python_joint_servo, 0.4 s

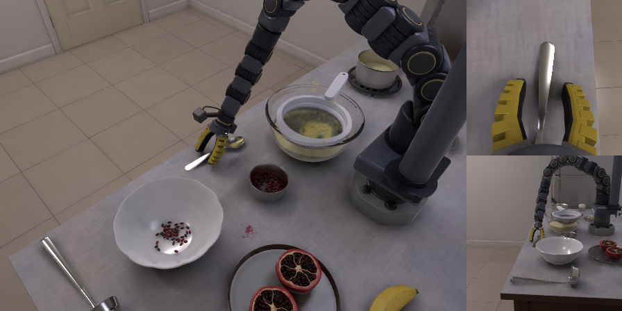R joints -27 21 18 25 59 7 35, 389 219 23, 6 57 -82, 99 -14 -2, 42. Camera -99 619 651, 49 -50 -71, -70 -71 2
arm.servo_j([-0.466, 0.364, 0.313, 0.441, 1.037, 0.130, 0.607])
arm.gripper.move(0.042)

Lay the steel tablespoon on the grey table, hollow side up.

arm.servo_j([-0.348, 0.317, 0.232, 0.469, 1.016, 0.136, 0.701])
arm.gripper.move(0.040)
